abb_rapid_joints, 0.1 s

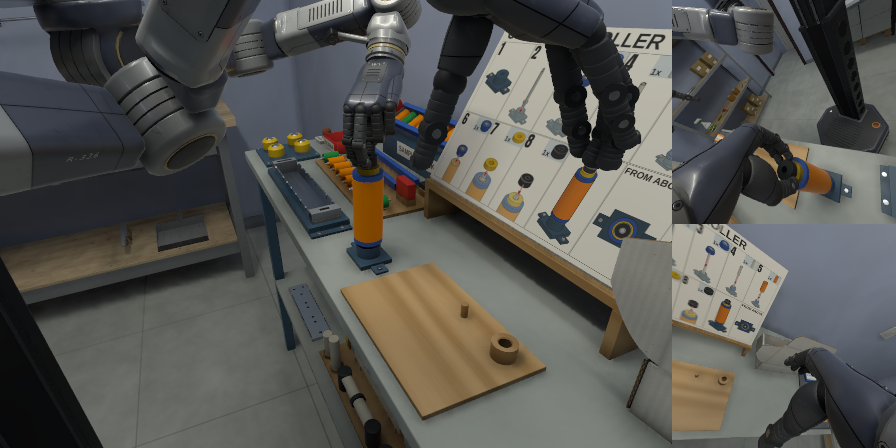R joints -65 83 50 100 -70 -98 -24, 492 -57 307, 0 0 -100, 100 0 0, 96, tips 15 -12 123, 21 106 124, 4 106 125, -13 107 122, -28 104 102. L joints 65 85 -78 86 122 -101 -87, 404 273 194, 1 -1 -100, 42 91 0, 24, tips 17 -27 125, 24 -65 126, 5 -68 126, -9 -41 58, -22 -41 53. Torso joints 601. Base. Camera 379 -351 412, -4 88 -48, 100 1 -7
T_ROB_R: MoveAbsJ [-64.6,82.5,50.0,100.0,-69.8,-97.5,-24.1], vmax, fine, tool0;
T_ROB_R: g_MoveTo 96.0;
T_ROB_R: Set_thumb [14.9,-12.0,123.1];
T_ROB_R: Set_index [21.1,105.6,124.2];
T_ROB_R: Set_middle [3.9,106.3,125.3];
T_ROB_R: Set_ring [-12.6,106.7,121.6];
T_ROB_R: Set_little [-28.1,104.4,102.2];
T_ROB_L: MoveAbsJ [64.6,85.0,-78.0,85.7,121.7,-101.5,-87.4], vmax, fine, tool0;
T_ROB_L: g_MoveTo 24.2;
T_ROB_L: Set_thumb [16.7,-27.0,124.8];
T_ROB_L: Set_index [24.5,-64.5,125.8];
T_ROB_L: Set_middle [5.4,-67.9,126.1];
T_ROB_L: Set_ring [-9.5,-41.0,57.9];
T_ROB_L: Set_little [-21.7,-40.8,52.9];
Set_torso [601.3];
Set_base [0.0,0.0,0.0];

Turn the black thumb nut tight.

T_ROB_R: MoveAbsJ [-64.9,82.3,50.0,100.3,-69.9,-97.6,-24.0], vmax, fine, tool0;
T_ROB_L: MoveAbsJ [71.0,85.4,-79.1,91.3,121.5,-91.8,-74.3], vmax, fine, tool0;
T_ROB_L: g_MoveTo 30.2;
T_ROB_L: Set_thumb [15.7,-24.0,124.8];
T_ROB_L: Set_index [24.5,-68.5,125.8];
T_ROB_L: Set_middle [5.4,-71.9,126.1];
T_ROB_L: Set_ring [-9.5,-41.1,58.2];
T_ROB_L: Set_little [-21.4,-40.8,53.4];
Set_torso [602.4];
Set_base [0.1,0.0,0.0];
